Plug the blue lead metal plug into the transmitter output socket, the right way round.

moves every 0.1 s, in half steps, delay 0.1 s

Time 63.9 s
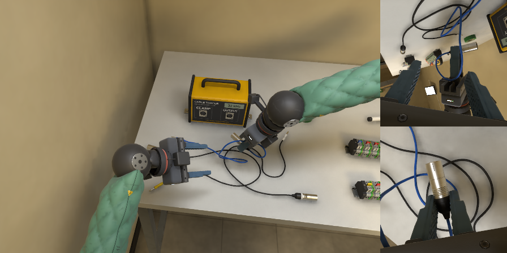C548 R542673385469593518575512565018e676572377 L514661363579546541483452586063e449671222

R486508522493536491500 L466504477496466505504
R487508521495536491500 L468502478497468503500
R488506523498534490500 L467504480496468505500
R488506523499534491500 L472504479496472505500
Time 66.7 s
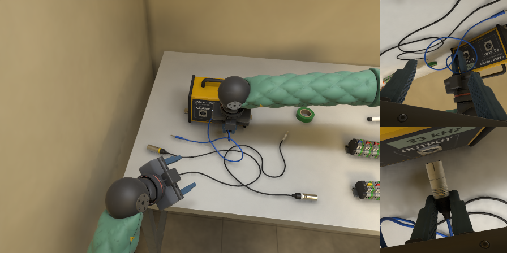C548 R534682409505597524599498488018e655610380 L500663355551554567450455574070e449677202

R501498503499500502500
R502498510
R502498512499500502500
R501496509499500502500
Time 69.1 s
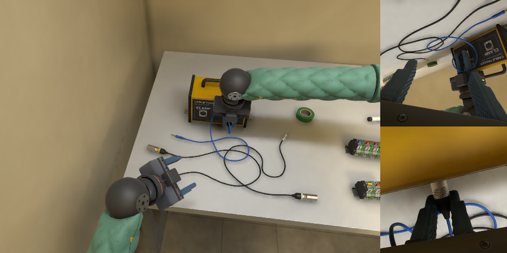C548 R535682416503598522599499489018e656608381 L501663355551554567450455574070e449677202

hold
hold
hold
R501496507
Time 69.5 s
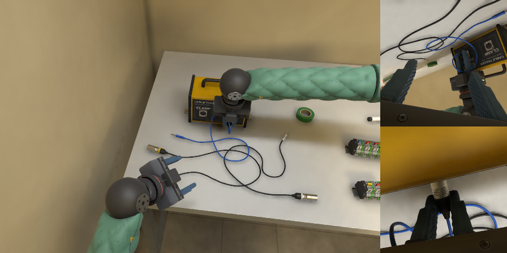C548 R535682416503598522599499489018e656608381 L501663355551554567450455574070e449677202

R501496503
R501496498
R502496496
R500496494
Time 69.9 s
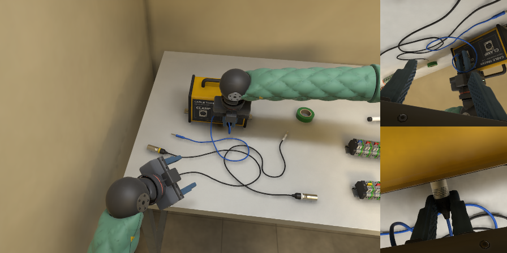C548 R535682416503597522599499489018e656608381 L501663355551554567450455574070e449678202

hold
hold
hold
hold
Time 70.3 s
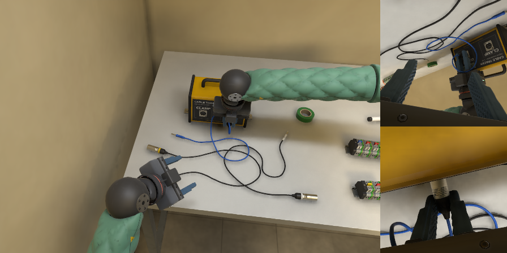C548 R535682416504597523599499489018e656608381 L501663355551554567450455574070e449678202

hold
hold
hold
hold
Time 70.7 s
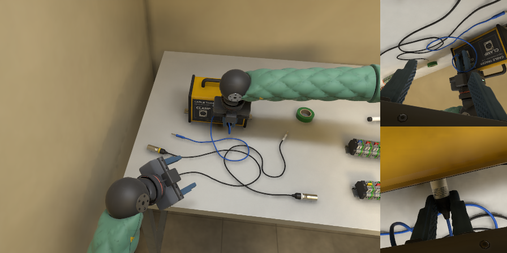C548 R535682416504597523599499489018e656608381 L501663355551554567450455574070e449678202

hold
hold
R500496494500500500520
hold
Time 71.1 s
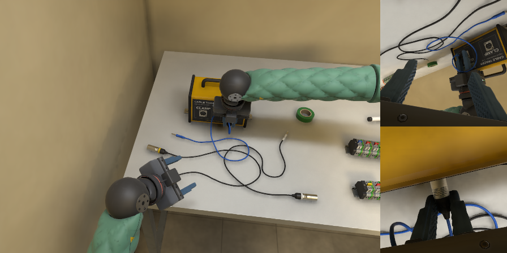C548 R535682416504597523599499489018e656608381 L501663355551554567450455574070e449678202

hold
hold
R502482496
R500458494
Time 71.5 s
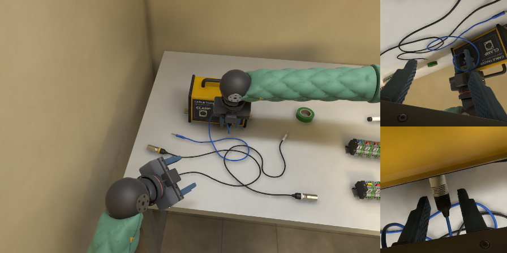C548 R535681416504597523599499489038e656608381 L501663355551554567450455574070e449678202

R498432488500500500503
R498412484
R501404481502500501504
R507400479504500500500
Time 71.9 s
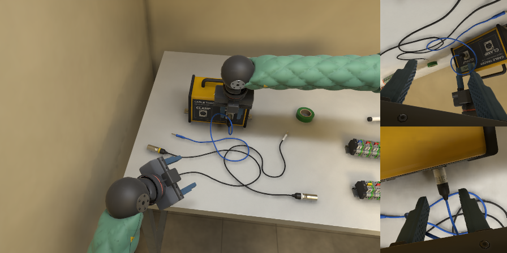C548 R535664413503597524599499489045e658600382 L501663355551554567450455574070e449678202

R513410475512500498510
R519428471520500498500
R521442470525500498505
R519456475520500498500
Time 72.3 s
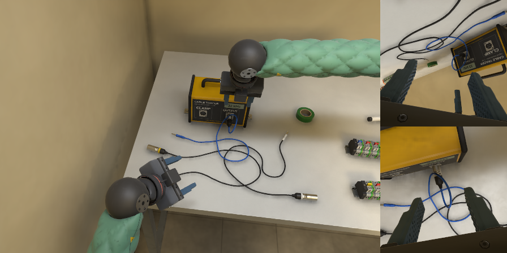C548 R538649408504594534599500489060e661593383 L501663355551554567450455574070e449678202

R513470484514500497500
R506486492
hold
hold
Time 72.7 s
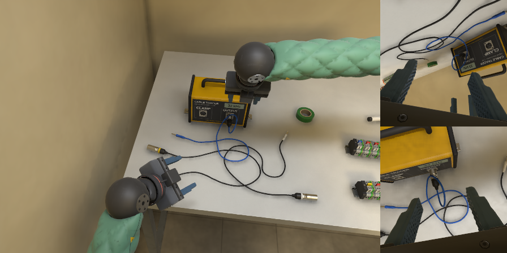C548 R540644406505590542599499489060e663590383 L501663355551554567450455574070e449678202

hold
hold
hold
hold
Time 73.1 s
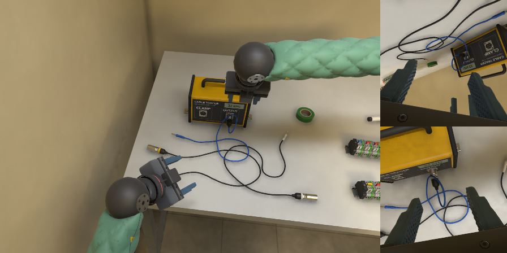C548 R540644406505591542599499489060e663590383 L501663355551554567450455574070e449678202

hold
hold
hold
hold
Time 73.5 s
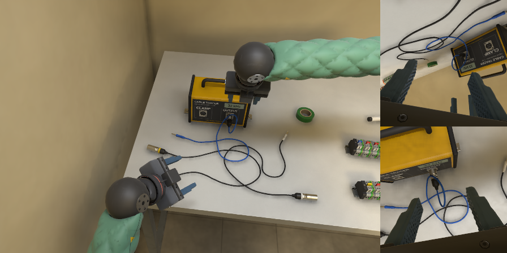C548 R540644406505591542599499489060e663590383 L501663355551554567450455574070e449678202

done
